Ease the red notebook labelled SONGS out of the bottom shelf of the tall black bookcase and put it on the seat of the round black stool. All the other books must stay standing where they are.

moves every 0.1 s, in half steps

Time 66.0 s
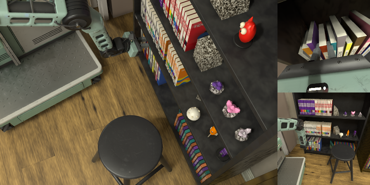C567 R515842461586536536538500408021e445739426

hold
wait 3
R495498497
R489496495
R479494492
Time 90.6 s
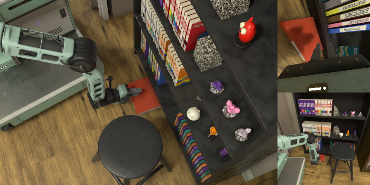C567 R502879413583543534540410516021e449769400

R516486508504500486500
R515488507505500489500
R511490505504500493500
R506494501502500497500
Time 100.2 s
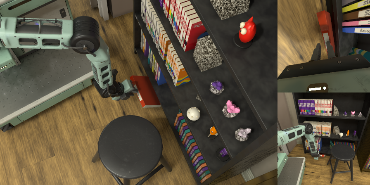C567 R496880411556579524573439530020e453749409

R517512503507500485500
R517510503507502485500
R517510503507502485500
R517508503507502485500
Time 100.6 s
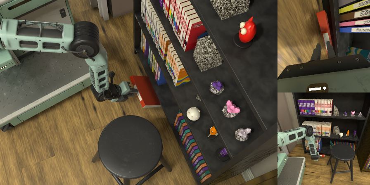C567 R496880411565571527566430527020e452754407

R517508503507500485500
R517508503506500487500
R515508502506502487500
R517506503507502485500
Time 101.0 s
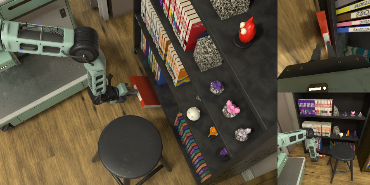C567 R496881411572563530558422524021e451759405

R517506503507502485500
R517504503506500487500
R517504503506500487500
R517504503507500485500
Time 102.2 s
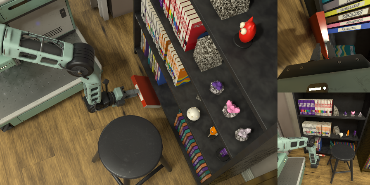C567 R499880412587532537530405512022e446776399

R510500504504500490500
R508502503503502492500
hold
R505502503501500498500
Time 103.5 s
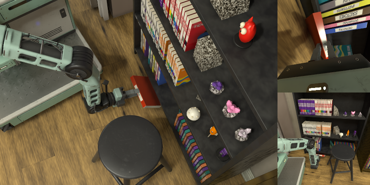C567 R500879412589525537523403509021e444780398

hold
R500500500500500500507
hold
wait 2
R500498500500500500507
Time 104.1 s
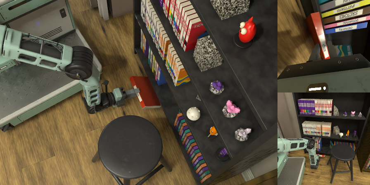C567 R500879412589525537524403509028e444780398

hold
R502498501500500500505
hold
hold
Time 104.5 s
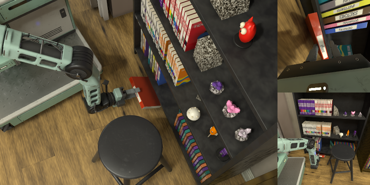C567 R500879412589525537524403509041e444780398

R502502501499500502500
R503506502497500505500
R505508503495500511500
R505508503493500515500
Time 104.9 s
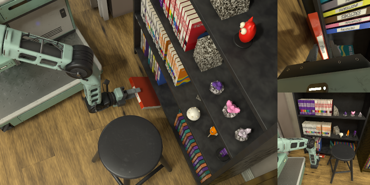C567 R500881412588530536528405511041e445778399

R505508503492500516500
R504508500493500519500
R504508500492500521500
R503508502492500521500
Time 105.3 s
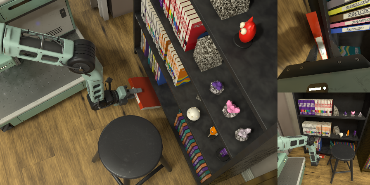C567 R501883412583544534541410516041e447772402

R503506502492500521500
R503506502493500519500
R504504500494500513500
R502504501495500508500
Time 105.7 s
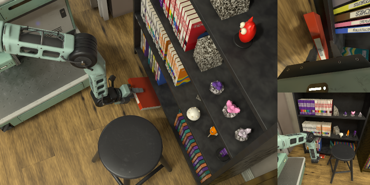C567 R502884413576556532552417521041e449767404

R502500501497500505500
hold
R498500499
R498500499500500500460
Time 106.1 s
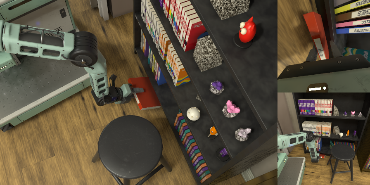C567 R502885413575559531554419522041e450766405

hold
hold
hold
hold
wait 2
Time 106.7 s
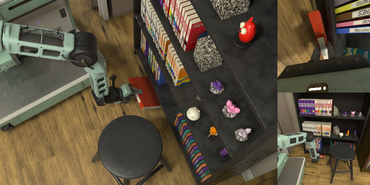C567 R502885413575559531555419522022e450766405

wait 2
R500496500
R498494499
R496488500
R492484497
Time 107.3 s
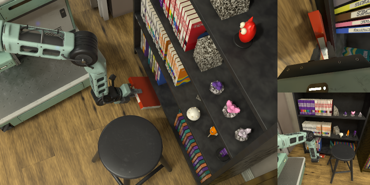C567 R501883413575559531555419522022e450765405

R494482499
R495486497
R498490499
hold
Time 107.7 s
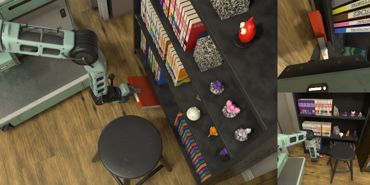C567 R500881412575559531555419522022e451762405

hold
hold
R497494498
R492488497
R487480494
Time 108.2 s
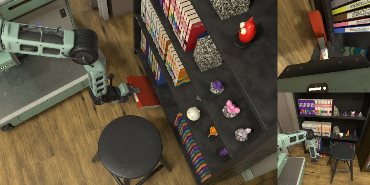C567 R499880412575559531555419522022e451761405

R482470491499502497500
R478458486498504496500
R476446485498506496500
R476434482494510494500
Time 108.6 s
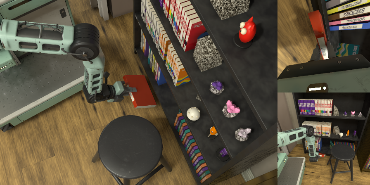C567 R494870409577558527554418522022e453753405

R477424481494514491500
R479416480490514489500
R484414481489516488500
R487410483486516484500
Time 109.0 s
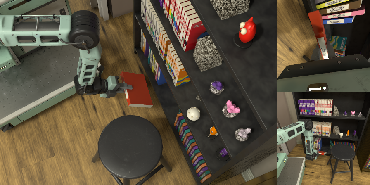C567 R490852404584553513550416522022e454739408

R491408485486516484500
R492408486485516483500
R494410487486514482500
R497408486487514480500
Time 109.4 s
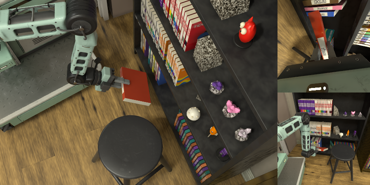C567 R488833401590543498542413526022e453726413

R498406485487516480500
R497406482487516480500
R495410478488518478500
R493412470492520476500
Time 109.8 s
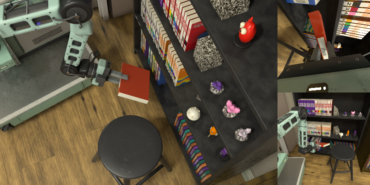C567 R487813397594528483532410530022e450715417

R492416464494522475500
R490428456498524477500e496472481
R487440449502524478500
R484452443504526479500
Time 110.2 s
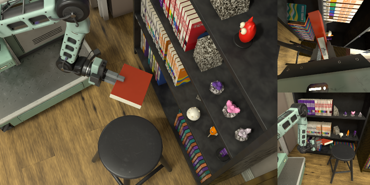C567 R485799386593513465522406525022e449709414

R482464442506526480500
R482476439509526482500
R480484438511526483500
R478492437510528485500
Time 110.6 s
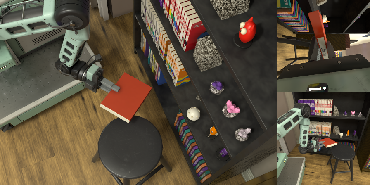C567 R481794373585504448514402515022e450708406

R476498436510528485500e504514493
R476504436510528485500e504518519
R478508441511526486500e505518508
R479512447510524487500
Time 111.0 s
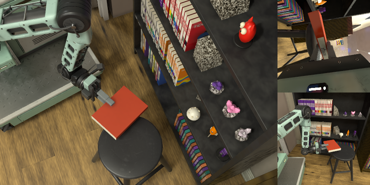C567 R476796359573501432505400504022e451712406

R479514451508522491500
R483516463505516492500
R487516471504512493500
R492512483502508497500
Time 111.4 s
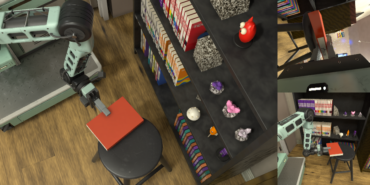C567 R472800352565501424501400500022e452715400

R496508491501506498500
R499504497
R500500500498500499500
hold
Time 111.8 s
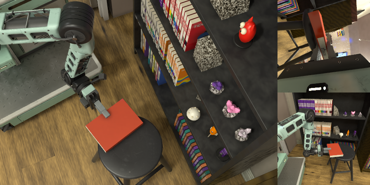C567 R472801351564501423500400500022e452717399

hold
R499500502
R499502502
R500506500
R500508500
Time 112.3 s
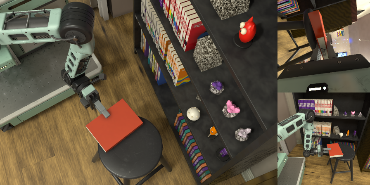C567 R472802351564500423500400500022e452718399

R500508500
R500508500
R499508502
R499508502
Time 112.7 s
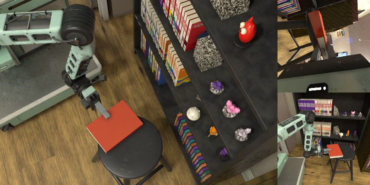C567 R472804351564500423500400500022e453720399

R500508500
R500508500
R500508500
R500498500500500500500
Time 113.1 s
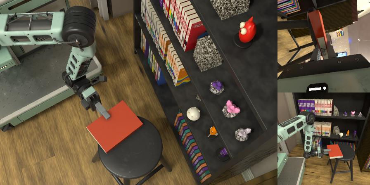C567 R472805351564499423499400501022e453723400

hold
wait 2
R500498500500500500500
hold
R499498502500500500514
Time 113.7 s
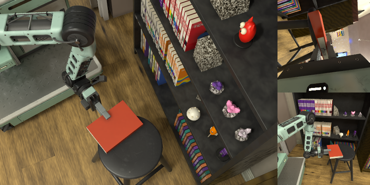C567 R472805351564500423500400500022e453722400

R499500502502500501500
hold
hold
hold
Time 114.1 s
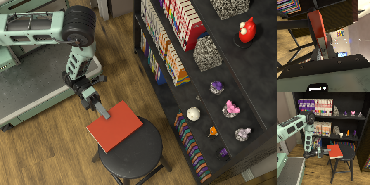C567 R472805351564500423500400500022e453722400

hold
hold
hold
R500498500
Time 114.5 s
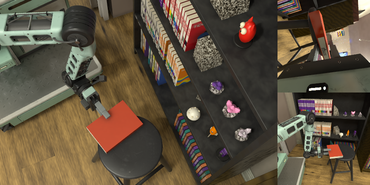C567 R472805351564500423500400500036e453722400

hold
hold
R496498502
R493498507
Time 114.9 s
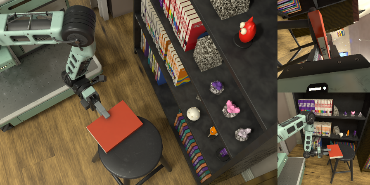C567 R472805351564501423500400499036e453722399

R489498514502500501500e500496519
R484498518503500502500e499496539
R481496523502500504500e498492537
R480494525504500505500e497486524
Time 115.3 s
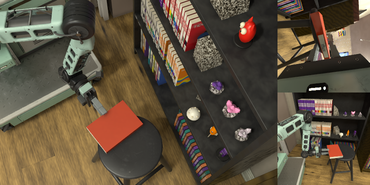C567 R468805356564503423502400497036e453721405

R487488518509500508500
R495480508514500511500
R501478498514502511500
R504482493511502509500
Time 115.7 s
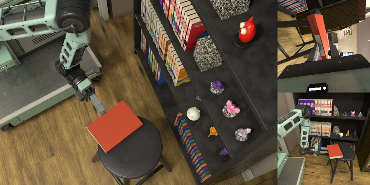C567 R467801357563515424510401488036e450711405

R508488491506500506500
R510492487
R511496486
R511498486
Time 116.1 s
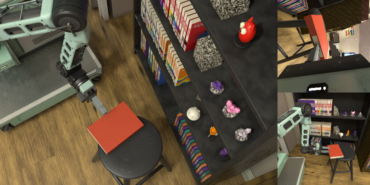C567 R469800354562518424512402486036e449706403

R512498484
R514498481
R517498480
R518498478
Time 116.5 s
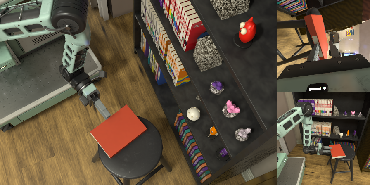C567 R473800351563518424512402486036e449705401

R519498477
R520498475
R521498473
R520498475
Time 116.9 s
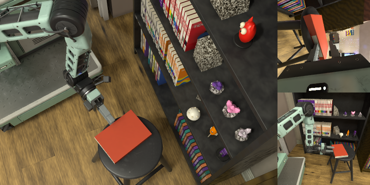C567 R477800345562518424512402487036e449705398

R519498477
R520498475
R519498477
R518498478
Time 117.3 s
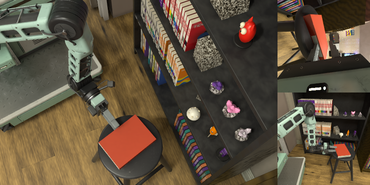C567 R481800340562518424512402487036e448705395

R513498482
R509498489
R503498495
R501498498
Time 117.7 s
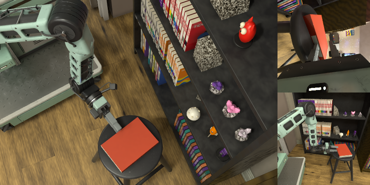C567 R483799338562518424512402487036e448704394

hold
hold
R496494507
R490488513
R482480522
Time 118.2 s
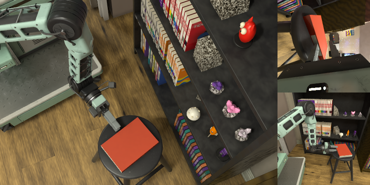C567 R481798340563518424512402487036e448703394

R475472529500500500540
R469468538500500500540
R467464541500500500540
R468464539500500500540
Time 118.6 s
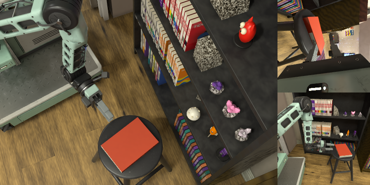C567 R475791348563518424512402486059e445697399

R473468535500500500540
R480478525500500500536
R488486516
R493492507
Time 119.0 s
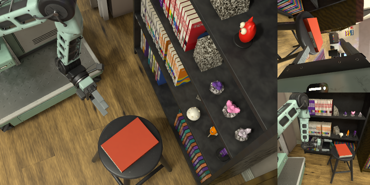C567 R471787353563518424512402486110e443692403

hold
hold
hold
hold
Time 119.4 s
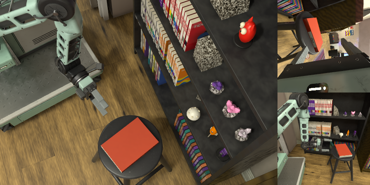C567 R471787353563518424512402486110e443691403

hold
hold
hold
hold
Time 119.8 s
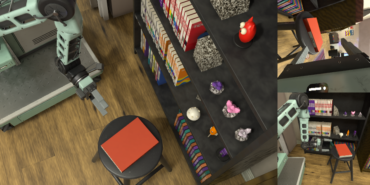C567 R471787353563518424512402486110e443691403

done
